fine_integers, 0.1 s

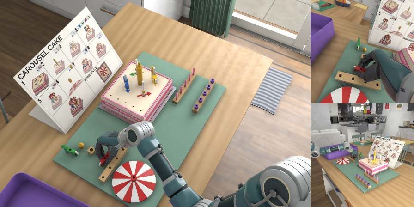R 334 -630 44, 34 14 -93, 37 -93 0, 13, tips 15 33 125, 24 61 125, 6 60 126, -10 40 66, -21 39 59. Base. Camera 428 -89 1143, -28 -49 -82, -87 49 0
33371,-62985,4401,-29606,-5728,-5588,1264,1496,3302,12458,2385,6112,12520,588,6021,12559,-1001,4047,6576,-2116,3937,5929,0,0,0

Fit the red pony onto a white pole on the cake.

33367,-63004,4419,-29613,-5729,-5590,909,1496,3302,12358,2385,5712,12520,587,5839,12534,-1009,3994,6518,-2117,3911,5891,-17,-11,1
